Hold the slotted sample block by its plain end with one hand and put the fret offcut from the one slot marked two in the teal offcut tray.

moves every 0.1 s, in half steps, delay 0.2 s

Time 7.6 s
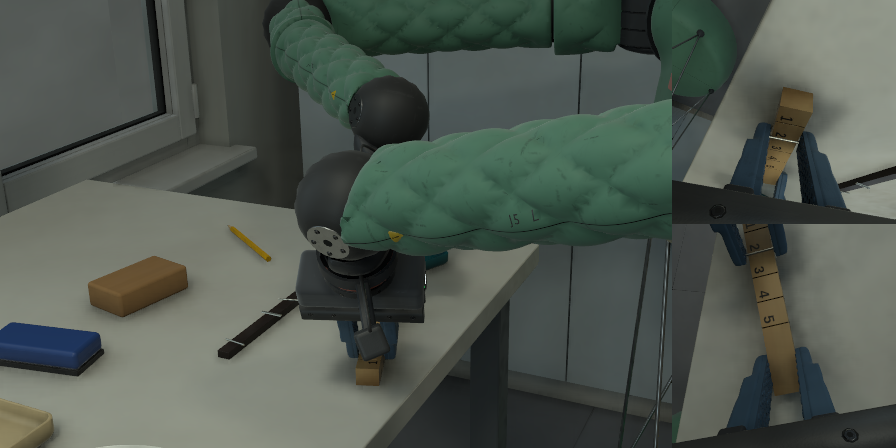C521 R507616485493587451401500515021e484560634 L504614461508586550401500515024e602532367

L511462510495500502500
R501494503498496499500 L522452522492502506500e500472506
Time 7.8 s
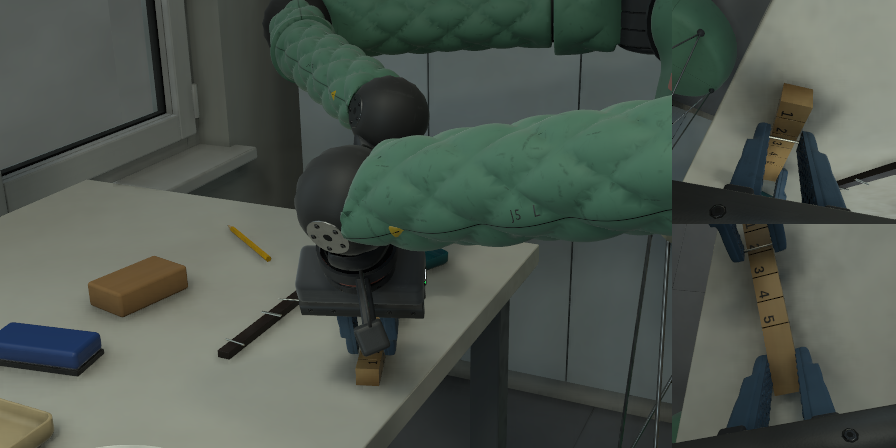C521 R507616485493587451401500515021e484560634 L504612461508586550401500515024e602532367

R499490502499492497500 L540452544488504511500
R497484501499488496500e500492500 L557460562485504512500
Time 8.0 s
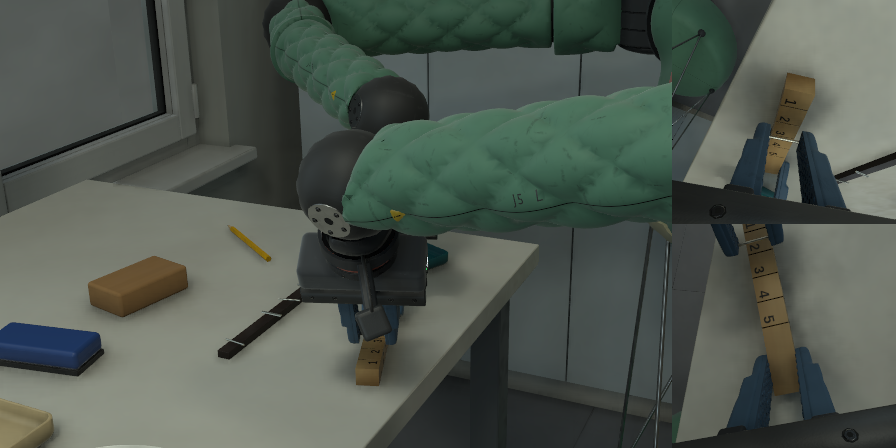C521 R507616485493587451401500515021e484560634 L505609462507587548401500515024e603530367

R494482500500484494500 L568472573483504511500
R487482500498482493500 L568480577482504509500
